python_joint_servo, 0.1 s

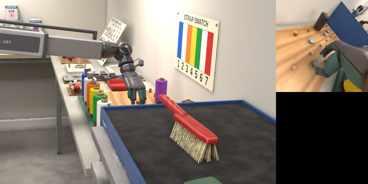R joints -6 83 203 -37 -78 86, 767 -33 58, -1 0 -100, 27 -96 -1, 47, tips 15 17 122, 23 79 123, 7 79 123, -9 32 78, -18 32 70. Torso joints 607. Base. Camera 332 -1589 589, 26 92 -28, 96 -26 4
arm.servo_j([-0.101, 1.441, 0.203, -0.644, -1.369, 1.508])
arm.gripper.move(0.047)
arm.move_thumb(0.015, 0.017, 0.122)
arm.move_index(0.023, 0.079, 0.123)
arm.move_middle(0.007, 0.079, 0.123)
arm.move_ring(-0.009, 0.032, 0.078)
arm.move_little(-0.018, 0.032, 0.070)
torso.move(0.607)
base.move(0.000, 0.000, 0.000)

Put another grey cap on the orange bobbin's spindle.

arm.servo_j([-0.101, 1.433, 0.204, -0.648, -1.360, 1.515])
arm.gripper.move(0.048)
arm.move_index(0.023, 0.080, 0.123)
arm.move_ring(-0.009, 0.032, 0.077)
arm.move_little(-0.018, 0.033, 0.070)
